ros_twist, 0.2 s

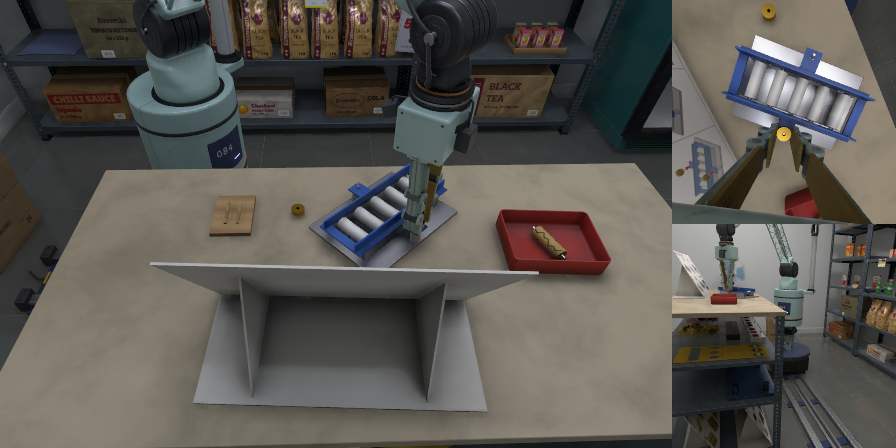R 801 -160 921, 0 0 -100, 1 100 0, 26. Base. Camera 997 -742 1495, -38 59 -71, 84 55 1

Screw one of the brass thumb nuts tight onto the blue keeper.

twist: {linear: {x: 0.005, y: 0.000, z: 0.005}, angular: {x: 0.00, y: -0.01, z: 0.13}}
gripper: {position: 0.041}
cmd_vel: {linear: {x: 0.000, y: 0.000}, angular: {z: 0.00}}
